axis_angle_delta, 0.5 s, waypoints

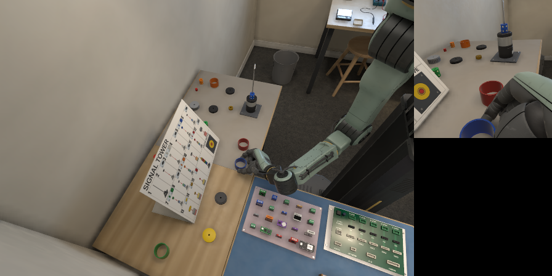R 420 103 25, 68 4 -73, 6 -100 0, 29, tips 20 22 148, 20 88 150, 8 52 85, -13 48 76. Base. Camera 327 593 960, 26 -51 -82, -94 -32 -9

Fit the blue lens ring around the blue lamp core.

position: 0.0 0.0 1.1; gripper: 1.4; thumb: 0.1 1.0 -0.1; index: 0.2 -1.1 -0.2; middle: 0.0 0.0 -0.8; ring: 0.0 0.1 -0.6
base: 0.0 0.0 0.0
